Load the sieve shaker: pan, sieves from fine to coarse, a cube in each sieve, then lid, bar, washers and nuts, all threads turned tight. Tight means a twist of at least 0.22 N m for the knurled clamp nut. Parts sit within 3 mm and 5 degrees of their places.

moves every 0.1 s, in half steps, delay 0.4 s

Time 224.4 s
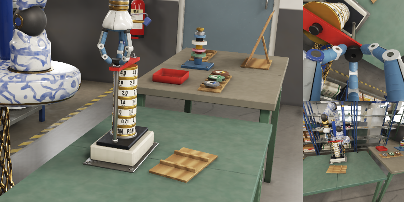C516 R478577625500600500468500405028t500478647i519512646m481510646e420479668

R502500500500620500500
R502500500498612500500
R502500500498572500500
hold
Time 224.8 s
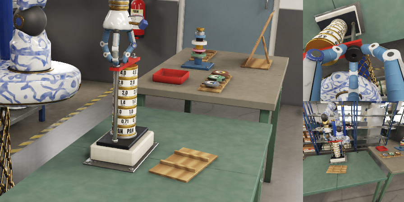C516 R478577625500600500407500463028t500478647i520512646m482511646e421479669

R500500500500504500500
hold
Rt500510496i491492496m509491495
R502500500500498500500t500504499i497497499m503497499
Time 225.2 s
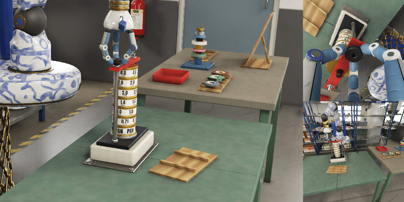C516 R479578625500600500406500535028t500478647i520512646m482511646e422479670

R502500500500496500500t500499500i500501500m499500500
R500500500500492500500t500499500i501501500m499501500
R500500500500480500500t500498500i501500500m499501500
R500500500500444500500t500498500i502500500m498501500
R500500500502404500500t500497500i503501500m498501500
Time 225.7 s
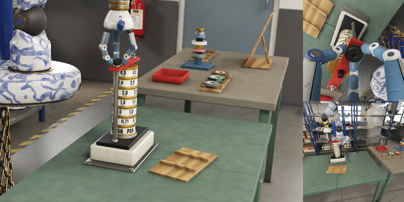C516 R479577625500600500407500536030t500478647i521513647m481511647e422479670

R500500498502384500500
R500500500500382500500i501500500m498501500
R500500500500380500500i499499500
R500498500502380500500i499499500
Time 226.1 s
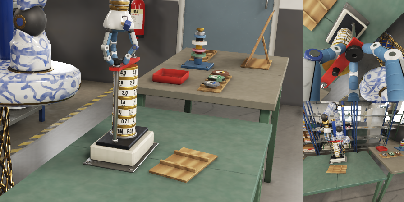C516 R479577625500600500400500508034t500475647i522514647m479513647e421479670

R500500498502380500500
R500500500500380500500
R500500500500382500500
R500498500502380500500
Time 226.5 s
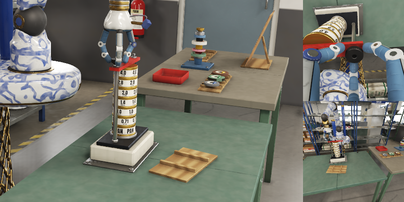C516 R479578625500600500430500429038t500473647i524514647m477514647e421479669

R500500500502380500500
R500500500500380500500
R500500500500380500500
R500500500500382500500
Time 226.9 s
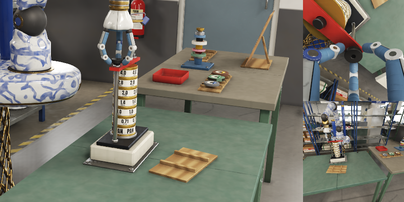C516 R479577625500600499498499400038t500473647i523514647m477514647e420479668

R500500500500380500500e493502487
R500500500500380502500
R500498500500382502500
R500498500502380500500
